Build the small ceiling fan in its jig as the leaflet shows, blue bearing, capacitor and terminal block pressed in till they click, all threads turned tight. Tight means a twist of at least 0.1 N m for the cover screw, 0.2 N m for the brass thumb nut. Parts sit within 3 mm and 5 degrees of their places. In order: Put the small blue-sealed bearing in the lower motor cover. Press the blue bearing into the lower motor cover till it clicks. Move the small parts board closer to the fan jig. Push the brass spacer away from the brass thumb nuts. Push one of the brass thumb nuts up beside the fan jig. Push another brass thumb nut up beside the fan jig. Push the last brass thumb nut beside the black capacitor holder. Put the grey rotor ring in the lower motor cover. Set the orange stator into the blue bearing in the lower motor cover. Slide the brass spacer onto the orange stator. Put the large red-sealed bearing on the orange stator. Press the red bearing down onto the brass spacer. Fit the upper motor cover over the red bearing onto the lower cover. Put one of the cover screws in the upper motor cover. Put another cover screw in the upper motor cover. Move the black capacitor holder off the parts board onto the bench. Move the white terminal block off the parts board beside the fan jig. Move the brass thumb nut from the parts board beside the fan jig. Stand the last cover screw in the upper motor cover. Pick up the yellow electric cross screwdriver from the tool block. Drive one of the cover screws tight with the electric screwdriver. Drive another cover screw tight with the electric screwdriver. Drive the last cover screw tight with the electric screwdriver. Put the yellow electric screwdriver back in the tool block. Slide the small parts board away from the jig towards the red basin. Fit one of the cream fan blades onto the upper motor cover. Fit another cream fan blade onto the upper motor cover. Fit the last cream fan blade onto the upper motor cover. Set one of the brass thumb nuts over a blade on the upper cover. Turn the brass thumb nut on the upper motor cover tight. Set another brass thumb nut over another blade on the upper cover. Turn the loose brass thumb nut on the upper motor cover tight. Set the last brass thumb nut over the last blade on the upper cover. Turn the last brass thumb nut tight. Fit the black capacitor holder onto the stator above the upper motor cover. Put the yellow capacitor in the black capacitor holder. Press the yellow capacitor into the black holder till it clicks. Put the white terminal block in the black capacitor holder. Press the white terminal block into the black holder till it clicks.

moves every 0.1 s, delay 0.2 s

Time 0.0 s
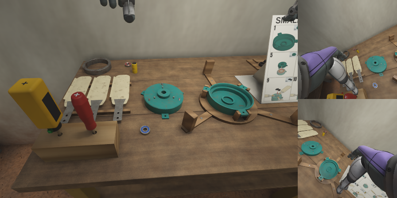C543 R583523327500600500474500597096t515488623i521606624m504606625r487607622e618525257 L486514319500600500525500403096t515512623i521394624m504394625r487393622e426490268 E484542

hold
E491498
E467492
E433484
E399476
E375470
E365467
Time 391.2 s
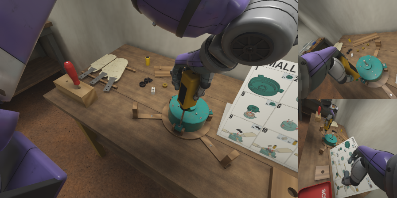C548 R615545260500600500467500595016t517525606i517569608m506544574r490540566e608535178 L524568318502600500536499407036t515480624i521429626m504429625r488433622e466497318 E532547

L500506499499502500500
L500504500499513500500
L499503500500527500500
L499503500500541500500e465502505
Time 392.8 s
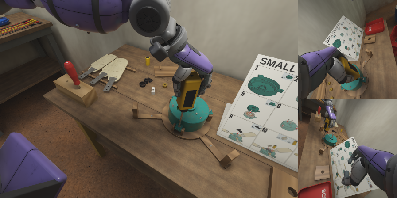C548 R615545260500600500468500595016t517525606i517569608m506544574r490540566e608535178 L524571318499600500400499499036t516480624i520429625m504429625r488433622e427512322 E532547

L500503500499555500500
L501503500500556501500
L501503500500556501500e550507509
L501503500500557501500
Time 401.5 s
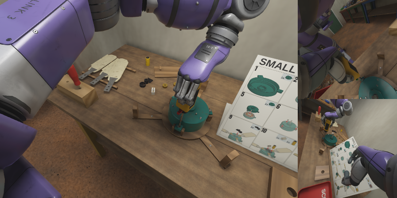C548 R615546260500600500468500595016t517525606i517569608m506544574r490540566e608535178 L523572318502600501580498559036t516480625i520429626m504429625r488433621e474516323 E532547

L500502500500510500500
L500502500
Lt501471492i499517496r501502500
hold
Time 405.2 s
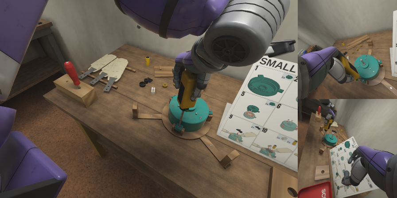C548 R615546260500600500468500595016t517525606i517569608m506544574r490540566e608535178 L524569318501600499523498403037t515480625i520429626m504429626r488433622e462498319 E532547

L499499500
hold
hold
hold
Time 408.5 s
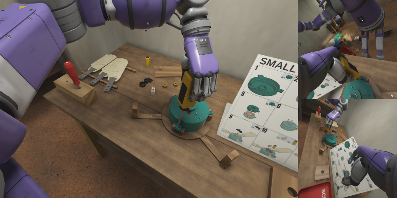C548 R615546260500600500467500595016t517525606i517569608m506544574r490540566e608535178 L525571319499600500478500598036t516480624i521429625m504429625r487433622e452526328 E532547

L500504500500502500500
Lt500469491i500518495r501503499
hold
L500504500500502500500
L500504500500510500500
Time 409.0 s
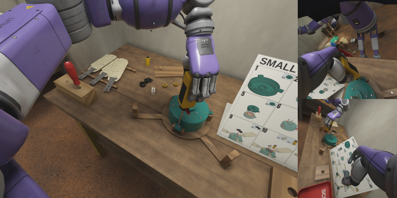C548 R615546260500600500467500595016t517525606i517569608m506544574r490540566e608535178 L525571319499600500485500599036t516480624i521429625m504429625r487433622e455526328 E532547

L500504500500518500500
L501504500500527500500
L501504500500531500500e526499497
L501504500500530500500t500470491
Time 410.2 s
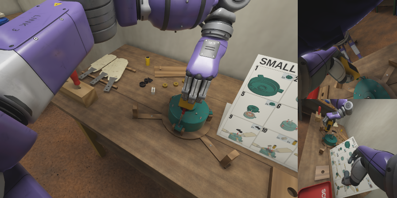C548 R615546260500600500467500595016t517525606i517569608m506544574r490540566e608535178 L525571318500600500544500590036t516480624i521429625m504429625r488433622e469524326 E532547

L501504500501527500500e518479493
L501504499500531500500e518478490
L500504499500530500500e516481491
L500504500500524500500e511490494
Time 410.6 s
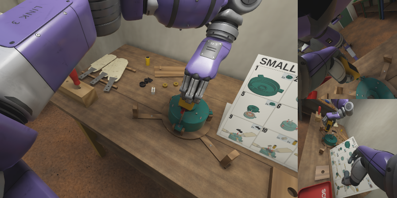C548 R615546260500600500468500595016t517525606i517569608m506544574r490540566e608535178 L525571318500600501562500578036t516480624i521429625m504429625r488433621e473519324 E532547

L499504501500517500500e506496497
L500504500500511500500e503498498
hold
L500501500500502500500
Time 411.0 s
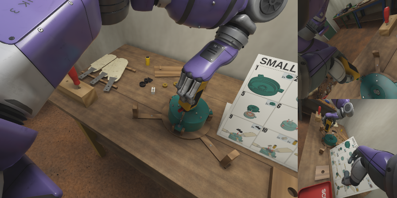C548 R615545260500600500468500595016t517525606i517569608m506544574r490540566e608535178 L525572318500600501585500552036t515480624i521429625m504429625r488433622e478513321 E532547

hold
L500501500
L500500500
L500496500
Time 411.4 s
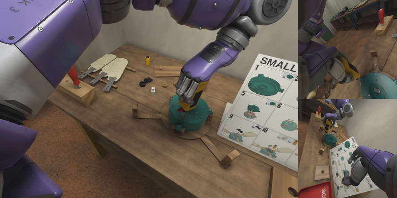C548 R615545260500600500468500595016t517525606i517569608m506544574r490540566e608535178 L525572318500600501588500548036t515480624i521429625m504429625r488433622e479513321 E532547

L500492500500498500500
L500490500500487499500
L500493501500473499500
L499497502500459500500e483501506
L499499502500451500500t500471492i499517496r501503499
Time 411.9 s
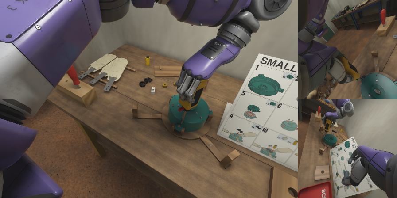C548 R615545260500600500467500595016t517525606i517569608m506544574r490540566e608535178 L525569318500600501584499554036t515480624i521429625m504429625r488433622e478512321 E532547

L499499502500446500500e464497507
L499499501500445500500
L498498501500445500500t500472492i499516496r500502500e453495504
L498499501500445499500t500473493i499515496m500509497e447502503
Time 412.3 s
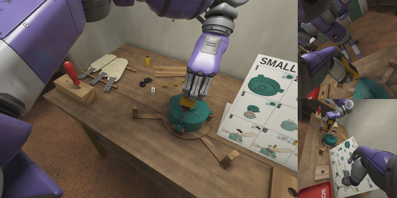C548 R615545260500600500467500595016t517525606i517569608m506544574r490540566e608535178 L525569318499600501532499595036t515480625i521429626m504429625r488433622e467513324 E532547

L498499501500445499500t500474493
L498499500500446500500i500514496r501503499e450495494
L498498499500446500500t501475493
L498498498501447499500
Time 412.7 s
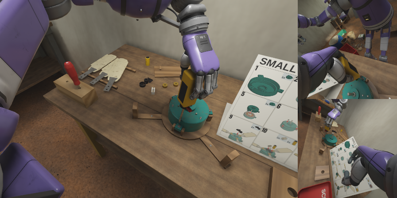C548 R615546260500600500467500595016t517525606i517569608m506544574r490540566e608535178 L524570319498600500455499589037t514480625i520429626m504429625r488433622e447513326 E532547

L499498498501451499500t501472492i500515496
L499498498500454499500t502469491i500517496m501510497
L499499499500458499500t502467490i499518495m501511496e490474485
L499499499500461500500e495480489
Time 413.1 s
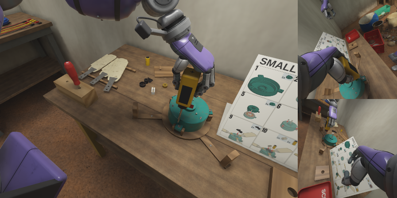C548 R615546260500600500467500595016t517525606i517569608m506544574r490540566e608535178 L524569319498600499406498534037t514481624i521430625m504429625r488433622e431507321 E532547

L500499498500463500500t502469491i499517495e500490495
L500499498500464500500e503502502
L500498499500465500500t502470492i500516496m500510497r500503499e506510507
L501498500500469499500e510512508
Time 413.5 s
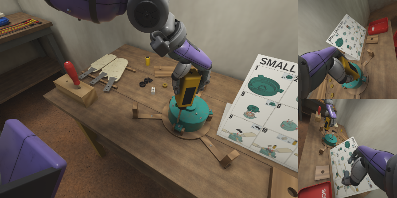C548 R615546260500600500467500595016t517525606i517569608m506544574r490540566e608535178 L523569318499600498402499479036t514480624i520430626m504429625r488433622e428499317 E532547

L501499500500481499500
Lt502471492
Lt502472493i499515496m500509497
Lt502473493
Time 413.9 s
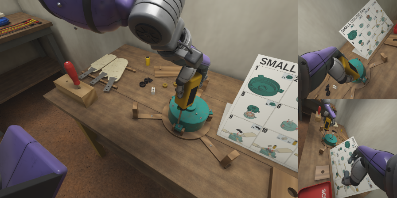C548 R615546260500600500467500595016t517525606i517569608m506544574r490540566e608535178 L523569318500600498418499442036t514480625i521429626m504429625r488433622e431503319 E532547

hold
Lt502474493r500502500
hold
hold
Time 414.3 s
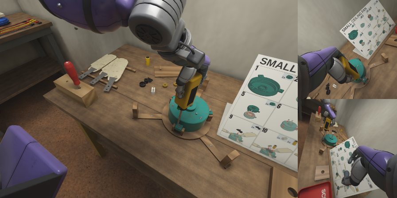C548 R615546260500600500467500595016t517525606i517569608m506544574r490540566e608535178 L523569318500600498419499442036t515480625i520429626m504429625r488433622e431503319 E532547

L502501499t502471492r501503499e503503502
L505503497e506508505
L504505497e505509505
L502506499500502500500e501509504
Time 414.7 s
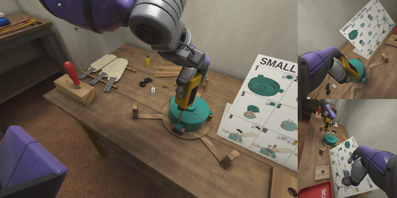C548 R615546260500600500467500595016t517525606i517569608m506544574r490540566e608535178 L524569318500600498419499442036t515480625i520429626m504429625r488433622e431503320 E532547

L500504500500510500500
L499503500500521500500
L498503499500531501500
L498503499500537501500
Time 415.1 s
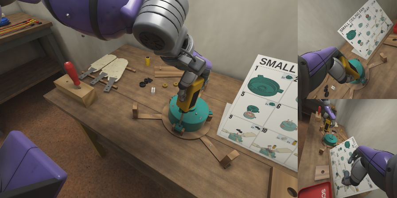C548 R615546260500600500467500595016t517525606i517569608m506544574r490540566e608535178 L525572317500600498416499446036t516480625i520429626m504429625r488433622e432507321 E532547

L499502500499535500500
L499502500499529500500t500471492i500516496m501509497r500502500
L500502499500521500500
L499502499500513500500e502502501
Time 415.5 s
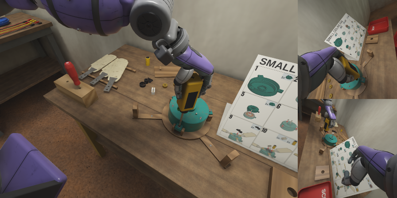C548 R615546260500600500467500595016t517525606i517569608m506544574r490540566e608535178 L524572317499600499401499490036t516480625i520429626m504429625r488434621e427511321 E532547

hold
hold
hold
hold
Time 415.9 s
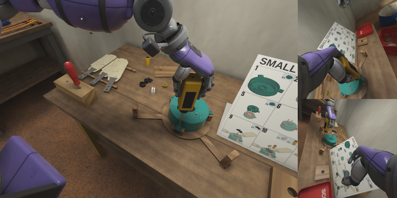C548 R615546260500600500467500595016t517525606i517569608m506544574r490540566e608535178 L524571317499600499401499511036t516480625i520429626m504429625r488434622e427513322 E532547

L500502500500509501500
L499503500500518501500
L499503499499527501500
L499503499499532501500
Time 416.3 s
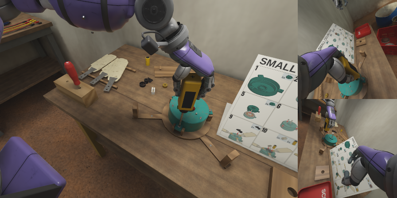C548 R615546260500600500468500595016t517525606i517569608m506544574r490540566e608535178 L524571317499600499402499519036t516480625i520429626m504429625r488434622e428513322 E532547

L499503499499529501500
L499502500500524501500
L499502500500517500500e511502503
L499502500500511500500
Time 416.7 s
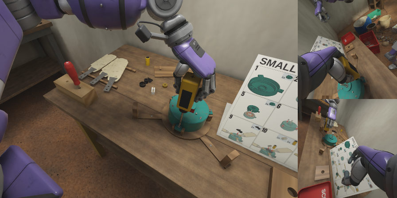C548 R615546260500600500467500595016t517525606i517569608m506544574r490540566e608535178 L524572317498600499417499555036t515480625i520429626m504429625r488434622e433519325 E532547

hold
hold
hold
L500501500500509501500
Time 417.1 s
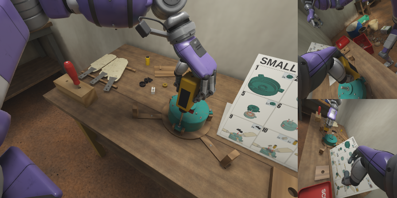C548 R615545260500600500468500595016t517525606i517569608m506544574r490540566e608535178 L524571317499600500425499566036t515480625i520429626m504429625r488433622e436519326 E532547

L499501500500518501500
L500502500500527501500
L499502500500530501500e527502505
L499501500500529501500
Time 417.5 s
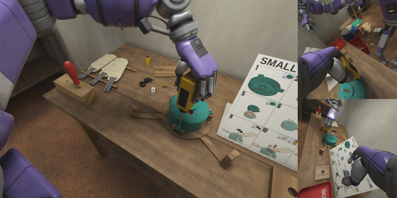C548 R615545260500600500468500595016t517525606i517569608m506544574r490540566e608535178 L523571317499600500437499578036t516480625i520429626m504429625r488434622e439520326 E532547

L499501500500524501500t499470492i500517496r500503499
L499501500500517501500
L500501500500510501500
L500501500501505500500t497472492
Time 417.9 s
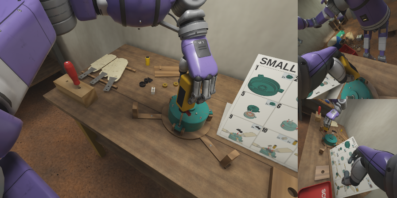C548 R615545260500600500467500595016t517525606i517569608m506544574r490540566e608535178 L523571317498600500470499595036t517480625i520429626m504430625r488435621e448521327 E532547

hold
L499501500500501500500t495473492i500517495m500508498r501501500
hold
hold
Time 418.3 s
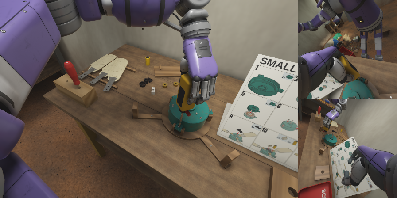C548 R615545260500600500467500595016t517525606i517569608m506544574r490540566e608535178 L523571317499600501476499597036t518480625i520429626m504430625r487435621e451522328 E532547

L500501501501509501500
L500501501501518501500
L500501501500527500500t494472492e523498499
L500501501500532500500
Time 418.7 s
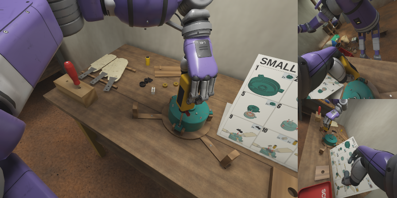C548 R615545260500600500468500595016t517525606i517569608m506544574r490540566e608535178 L523571317498600501483499599036t517480625i520428626m503429625r488434622e452522328 E532547

L500501501500530501500
L500501500501524501500
L500501500501517500500
L499501500500511500500t491472491i501519495
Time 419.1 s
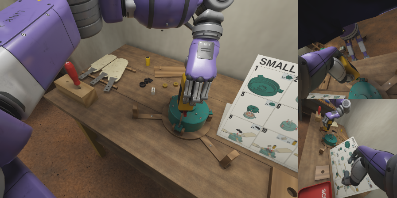C548 R615546260500600500467500595016t517525606i517569608m506544574r490540566e608535178 L523572317499600501523499597036t518480625i520428626m503430625r488435621e462522327 E532547

L499501500500506501500
hold
Lt489471491r500501500
hold
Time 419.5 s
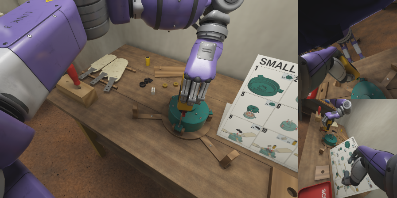C548 R615546260500600500467500595016t517525606i517569608m506544574r490540566e608535178 L523572317498600501535499594036t519480625i520428626m503430625r488436621e465523327 E532547

L500501501501503500500
L500501501500510500500t487471490e506496498
L500501501500519500500
L500501501501523500500e515497497
L500501500501523500500e514491496
